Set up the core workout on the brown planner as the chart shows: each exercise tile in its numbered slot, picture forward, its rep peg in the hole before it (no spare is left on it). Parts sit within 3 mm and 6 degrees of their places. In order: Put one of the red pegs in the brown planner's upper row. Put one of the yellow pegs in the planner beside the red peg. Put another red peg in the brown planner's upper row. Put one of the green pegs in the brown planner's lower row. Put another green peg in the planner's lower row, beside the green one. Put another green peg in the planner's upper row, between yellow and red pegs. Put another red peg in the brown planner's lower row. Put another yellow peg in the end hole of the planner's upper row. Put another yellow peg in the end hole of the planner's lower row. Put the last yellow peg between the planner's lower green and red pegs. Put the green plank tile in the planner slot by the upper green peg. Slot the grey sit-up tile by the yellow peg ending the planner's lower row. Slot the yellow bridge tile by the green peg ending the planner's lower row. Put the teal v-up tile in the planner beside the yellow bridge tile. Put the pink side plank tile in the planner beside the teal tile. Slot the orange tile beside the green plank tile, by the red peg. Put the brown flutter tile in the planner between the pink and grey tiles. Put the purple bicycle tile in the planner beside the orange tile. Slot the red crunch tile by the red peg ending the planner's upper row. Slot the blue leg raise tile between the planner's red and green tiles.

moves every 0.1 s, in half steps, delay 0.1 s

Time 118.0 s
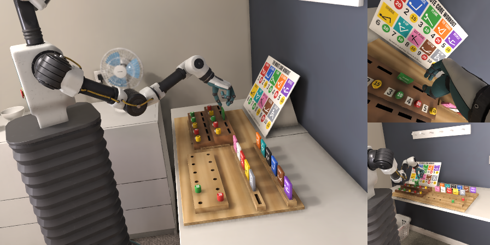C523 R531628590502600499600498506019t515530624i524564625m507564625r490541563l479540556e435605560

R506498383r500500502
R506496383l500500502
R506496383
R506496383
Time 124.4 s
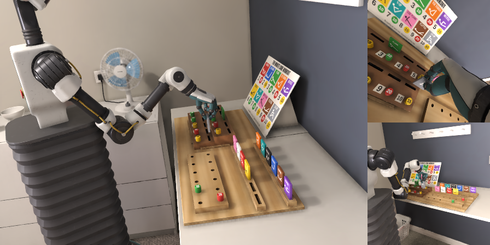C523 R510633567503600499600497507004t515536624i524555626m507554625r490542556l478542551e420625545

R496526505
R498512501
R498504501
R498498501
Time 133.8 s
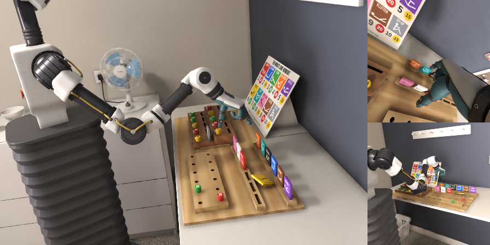C523 R535627532501600499600499496065t515492624i515600625m506544574r490540566l479539560e440615515

R506504516507522496500t500506501i500493501m500500499r500500499l500500499
R507506519509530496500t500501500i500497500m501500500r500501500l501500500
R509508521510534494500t500506501i500493501m500500499r500500499l500500499
R508510523510534494500t500509501i500492501m500500497r500500497l500500497
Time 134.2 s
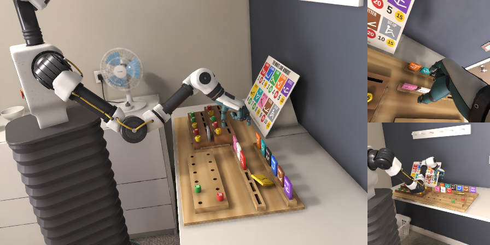C523 R537629535504600505598497479055t515499625i515593626m506544574r490540566l479539559e440615520

R508510523512534495500t500500499i500503500m500500501r500500501l500500501
R509510521512536495500t500497499m500500501l500500501
R509508521512536495500m500500502r500500502
R509508521510534494500
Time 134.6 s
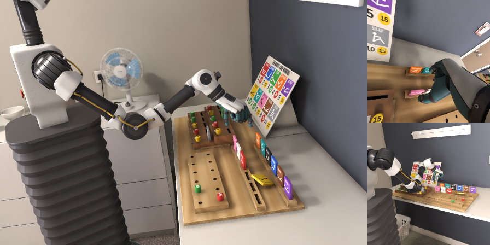C523 R539632540509599511590497456054t515500625i515594626m506544574r490540566l478539559e439615527

R510508524510534494500
R508510523510534494500
R507510521510532494500
R507506519510530494500
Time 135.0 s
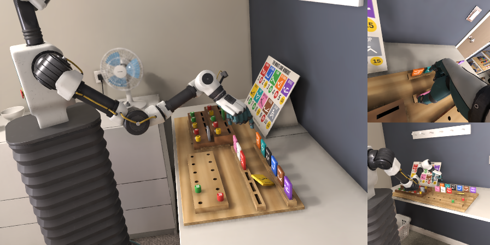C523 R542634544516598516576498436056t515499625i515595626m506544574r490540566l478539559e440613534

R506504516509526496500
R503502513507520498500
R501502511505514497500
R500502506502510499500
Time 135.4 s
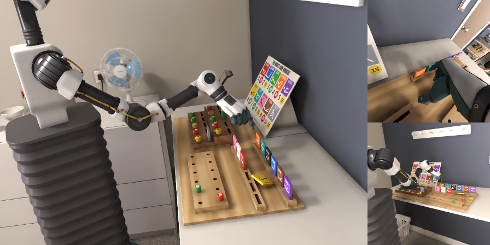C523 R544636547521596518564500424056t515499625i515595626m506544574r490540566l478539559e441611539

hold
R498496501
hold
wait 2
B501497493
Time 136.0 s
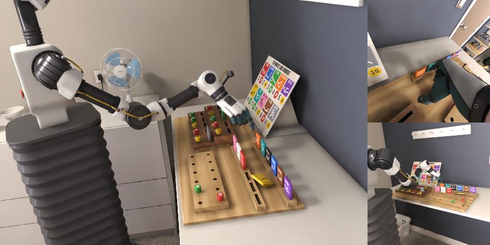C523 R544636548522596518562501422056t515499625i515595626m506544574r490540566l478539559e441610540

B504489478
R499496498 B507479460
B510472445
B511468437
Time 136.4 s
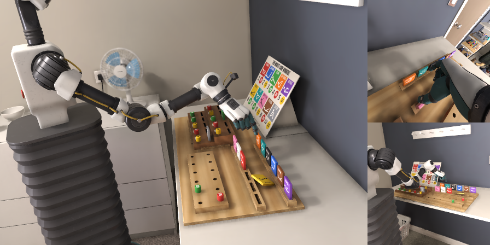C523 R546636531523596516556500417056t515499625i515595626m506544574r490540566l478539559e444610532

B511467437
B509471444
B507479458
B504489477
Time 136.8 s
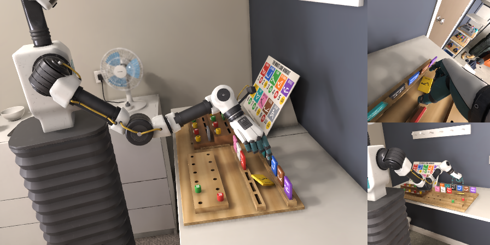C523 R549637488525596513541501409056t515499625i515595626m506544574r490540566l478539559e447610508

hold
hold
hold
hold
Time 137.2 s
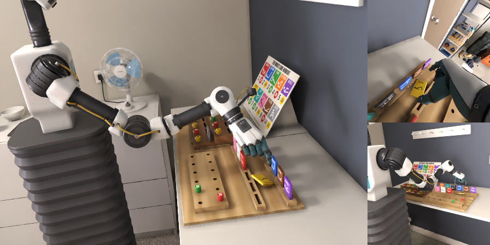C523 R548636484526596511539500408056t515499625i515595626m506544574r490540566l478539559e447611503

hold
hold
hold
hold
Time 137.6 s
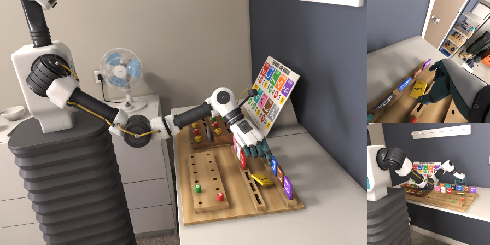C523 R548636483526596512539501408056t515499625i515595626m506544574r490540566l478539559e447610503

hold
hold
R501504504
R503516505500498500500
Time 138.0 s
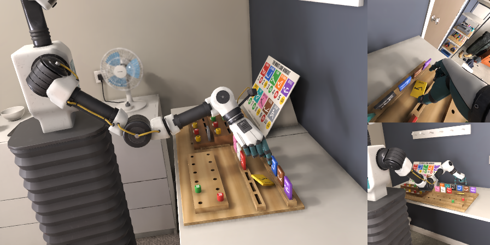C523 R548636484526596512539501408056t515499625i515595626m506544574r490540566l478539559e447610503

R504534507
R500550506
R498552506
R497544503
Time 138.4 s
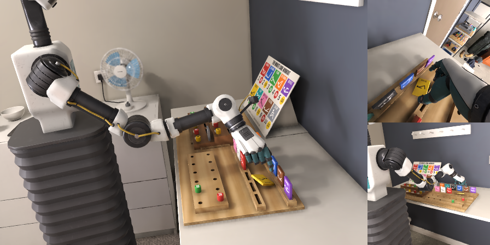C523 R549645484525596512540501408056t515499625i515595626m506544574r490540566l478539559e447611504

R498532501
R498522501
R498510501
R498502501499498498500
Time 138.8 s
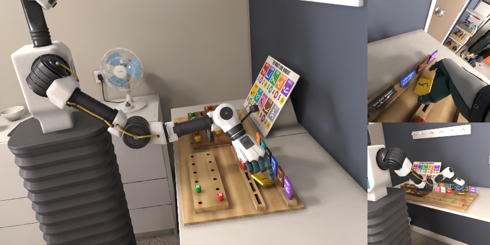C523 R549651485526596512540501408056t515499625i515595626m506544574r490540566l478539559e446612504

hold
R496494501500500500500
R498494501
hold
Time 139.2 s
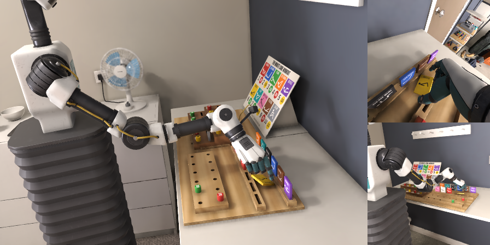C523 R549652485526596512540500408056t515499625i515595626m506544574r490540566l478539559e445612504

hold
hold
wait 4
R496504501
R496512499499500498500
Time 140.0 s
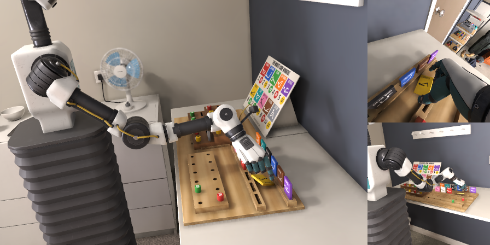C523 R549652485526596512540500408056t515499625i515595626m506544574r490540566l478539559e446612504

R496518499
R498520501501500498500
R498518501
R498516501
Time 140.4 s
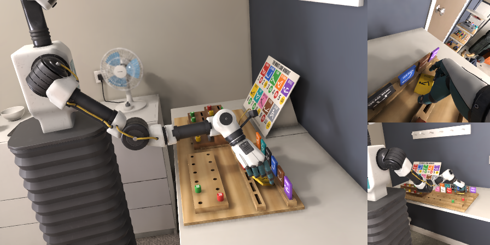C523 R549656484527596512540500408056t515499625i515595626m506544574r490540566l478539559e445613504

R498512501
R498510501
R498504501
hold
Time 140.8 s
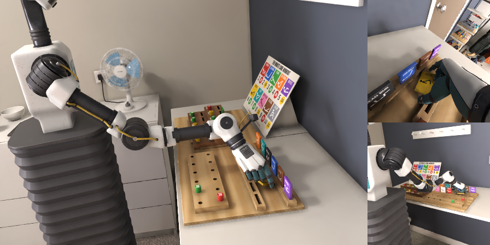C523 R549659484527596512540500408056t515499625i515595626m506544574r490540566l478539559e445613504

R498496501
Rt500504500i500496500
hold
Rt500504500i500496500
Rt500504500i500496500
Rt500504500
Rt500504500i500496500
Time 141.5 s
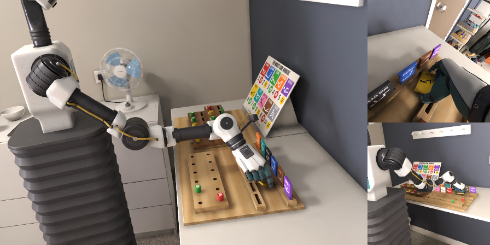C523 R549660484527596512540500408048t515504625i515589626m506544574r490540566l478539559e445613504

Rt500504500i500496500
hold
Rt500501500i500499500
Rt500506500i500495500m500500498r500500499l501500499
Rt500510500i500490500m500500497r500500497l501500497
Rt500511500i500489500m500500497
Rt501512500i501488500m500500497r500500497
